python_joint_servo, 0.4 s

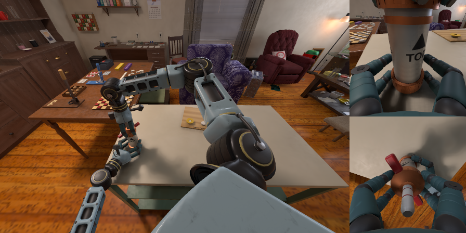R joints 108 48 -113 94 -78 80 73, 507 -239 137, 0 0 -100, -86 51 0, 45, tips 19 -30 130, 19 30 131, -19 30 131, -19 -31 131. L joints 30 -8 -49 58 96 -26 7, 506 -237 33, 32 -93 -17, -95 -32 0, 53, tips 19 35 131, 19 -34 131, -19 -36 131, -19 36 131. Torso joints 666. Base. Head -53 42. Camera 103 -68 572, 44 -59 -68, -80 -60 0
right.servo_j([1.886, 0.838, -1.974, 1.645, -1.369, 1.392, 1.276])
right.gripper.move(0.045)
right.move_thumb(0.019, -0.030, 0.130)
right.move_index(0.019, 0.030, 0.131)
right.move_middle(-0.019, 0.030, 0.131)
right.move_ring(-0.019, -0.031, 0.131)
left.servo_j([0.516, -0.140, -0.857, 1.016, 1.684, -0.448, 0.125])
left.gripper.move(0.053)
left.move_thumb(0.019, 0.035, 0.131)
left.move_index(0.019, -0.034, 0.131)
left.move_middle(-0.019, -0.036, 0.131)
left.move_ring(-0.019, 0.036, 0.131)
torso.move(0.666)
base.move(0.000, 0.000, 0.000)
head.move(-0.933, 0.741)

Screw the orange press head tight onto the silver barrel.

right.servo_j([1.936, 0.824, -2.046, 1.647, -1.337, 1.353, 2.370])
right.gripper.move(0.030)
right.move_thumb(0.019, -0.013, 0.126)
right.move_index(0.019, 0.003, 0.122)
right.move_middle(-0.019, 0.004, 0.123)
right.move_ring(-0.019, -0.003, 0.122)
left.servo_j([0.517, -0.139, -0.859, 1.018, 1.681, -0.446, 0.130])
left.gripper.move(0.054)
left.move_index(0.019, -0.035, 0.131)
left.move_middle(-0.019, 0.004, 0.118)
left.move_ring(-0.019, -0.005, 0.118)
